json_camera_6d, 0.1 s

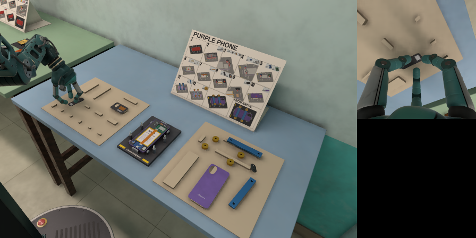R -462 -87 1066, -6 73 68, -97 -20 13, 28, tips 0 -22 152, 19 11 152, -19 11 152. Base. Camera 719, 6 -73 -68
{"arm": {"position": [-0.462, -0.087, 1.066], "rotation": [-0.229, 0.655, -0.720, -0.972, -0.199, 0.129], "gripper": 0.028, "thumb": [0.000, -0.022, 0.152], "index": [0.019, 0.011, 0.152], "middle": [-0.019, 0.011, 0.152]}, "base": [0.000, 0.000, 0.000]}

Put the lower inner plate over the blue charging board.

{"arm": {"position": [-0.462, -0.076, 1.077], "rotation": [-0.230, 0.657, -0.718, -0.971, -0.200, 0.128], "gripper": 0.028, "thumb": [0.000, -0.022, 0.152], "index": [0.019, 0.011, 0.152], "middle": [-0.019, 0.011, 0.152]}, "base": [0.000, 0.000, 0.000]}
